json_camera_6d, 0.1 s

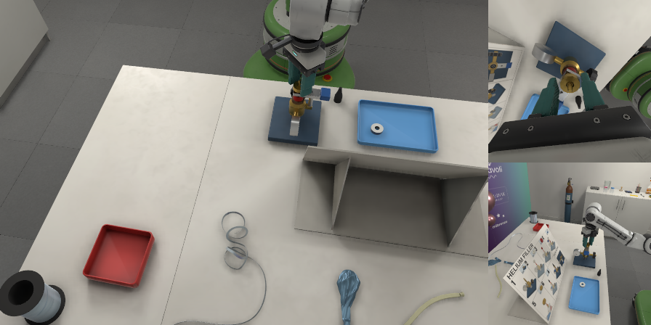R 135 -189 944, 3 55 83, -51 -71 49, 39. Base. Camera 829, -3 -56 -83
{"arm": {"position": [0.135, -0.189, 0.944], "rotation": [-0.861, 0.438, -0.259, -0.508, -0.708, 0.491], "gripper": 0.039}, "base": [0.000, 0.000, 0.000]}

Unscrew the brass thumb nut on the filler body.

{"arm": {"position": [0.135, -0.189, 0.944], "rotation": [-0.913, 0.350, -0.208, -0.407, -0.751, 0.520], "gripper": 0.044}, "base": [0.000, 0.000, 0.000]}
